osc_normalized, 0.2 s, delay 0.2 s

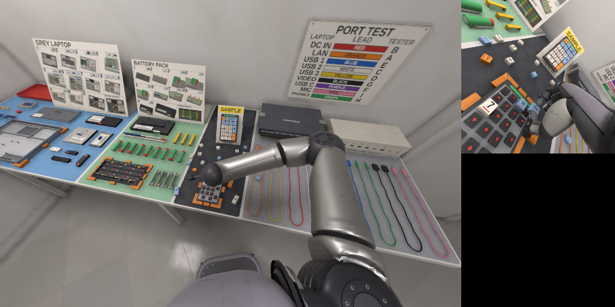R 452 -16 37, -1 0 -100, 93 -36 -1, 6, tips 15 25 91, 15 51 92, 5 37 56, -8 35 50. Base. Head -8 52. Camera 126 -11 607, 61 -9 -79, -14 -99 0

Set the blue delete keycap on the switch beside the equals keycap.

[0.000, -0.002, -0.031, -0.001, -0.008, 0.051, 1.00, 0.000, 0.000, 0.000, 0.000, 0.000, 0.000, 0.000, 0.000, 0.000, 0.000, 0.000, 0.000, 0.000, 0.000, 0.000, 0.000, 0.000]
